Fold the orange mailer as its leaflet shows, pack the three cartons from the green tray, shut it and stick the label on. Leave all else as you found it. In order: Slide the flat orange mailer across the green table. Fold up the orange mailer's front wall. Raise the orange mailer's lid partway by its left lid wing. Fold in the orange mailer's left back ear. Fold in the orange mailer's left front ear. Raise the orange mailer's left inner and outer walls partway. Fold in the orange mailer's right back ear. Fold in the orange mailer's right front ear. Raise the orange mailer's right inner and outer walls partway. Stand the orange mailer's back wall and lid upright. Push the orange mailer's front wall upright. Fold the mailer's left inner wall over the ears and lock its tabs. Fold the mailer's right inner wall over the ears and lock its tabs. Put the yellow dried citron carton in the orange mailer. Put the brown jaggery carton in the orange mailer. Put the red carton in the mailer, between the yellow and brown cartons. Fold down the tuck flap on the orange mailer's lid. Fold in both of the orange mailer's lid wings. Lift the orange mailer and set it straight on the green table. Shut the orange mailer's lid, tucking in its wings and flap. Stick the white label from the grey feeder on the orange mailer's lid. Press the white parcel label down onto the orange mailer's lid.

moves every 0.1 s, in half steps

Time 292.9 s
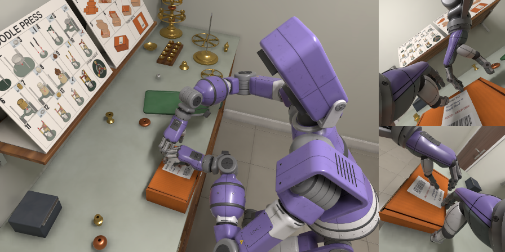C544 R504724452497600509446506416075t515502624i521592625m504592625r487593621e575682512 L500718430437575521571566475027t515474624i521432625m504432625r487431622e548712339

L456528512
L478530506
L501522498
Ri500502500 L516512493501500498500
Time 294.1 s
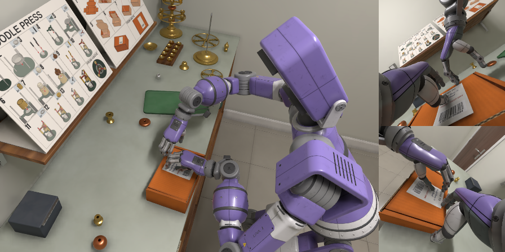C544 R504724452497599509446506416075t515502624i521592625m504592625r487593621e575682511 L505723429437575522571567476023t515470624i521432625m504432625r487431622e552714336

Ri500501500 L529508492t499515502
L528508494
L526510493t499516501
L528510494
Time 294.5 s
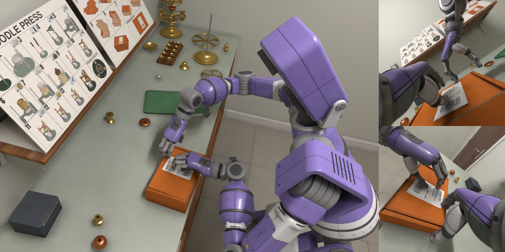C544 R504724452497599509446506416075t515502624i521592625m504592625r487593621e575682512 L511723427437575522571567476024t515471624i521432625m504432625r487431622e556715335

L528508494t499517502e510504497
L528508494
L526510493t500516502
L526512495t500516501
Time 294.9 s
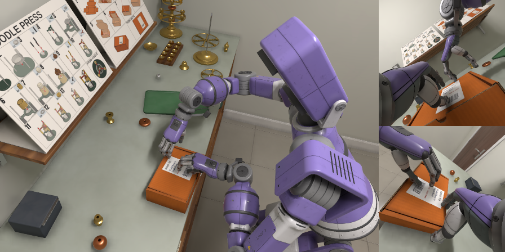C544 R504724452497600509446506416075t515502624i521592625m504592625r487593621e575682512 L516723426437574522570567476026t515473624i521432625m504432625r487431622e558716334

L519510497
Lt500517502
Lt500517502
hold
hold
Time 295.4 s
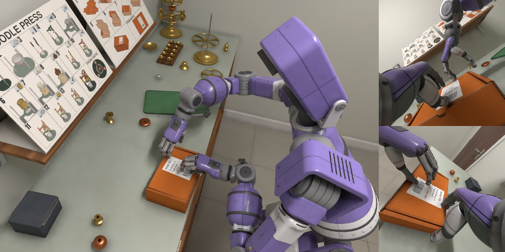C544 R504724452497599509446506416075t515502624i521592625m504592625r487593621e575682511 L518723426437574522570567476026t515473624i521432625m504432625r487431622e559717334

R502492501 L503496499t500517502
R505474504t500497500i500504500m500503500r500503500 L501478496t500521501i500497500m500497500r500497500
R519454516t500496500i500504500m500504500r500504500 L489462478498504499500t500525499i500491500m500491500r500491500e480482479
R540446529501500498500i500502500 L477454454496506499500t500524497i500486500m500486500r501488500e471462449
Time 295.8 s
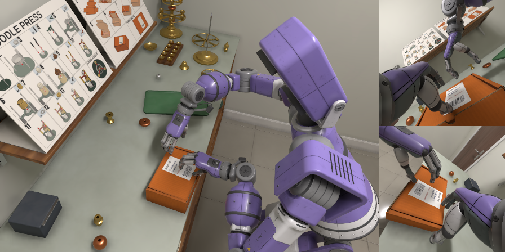C544 R507717454497599510446507416082t515498624i521596625m504595625r487596621e576680513 L517717422438575522571566474056t515497625i521426625m504426626r487425622e557715333

R557454540499500497500m500502500 L465464436496510499500t500507499i500484500m500484500r500484500e474444420
R569468549498500495500 L455480426496512499500t500501500i500483500m500483500r500484500e481426397
R572476551 L451488424496512499500t500499501i500487500m500486500r500486500e491414395
R567478547497500497500 L449490423496514499500e500404399
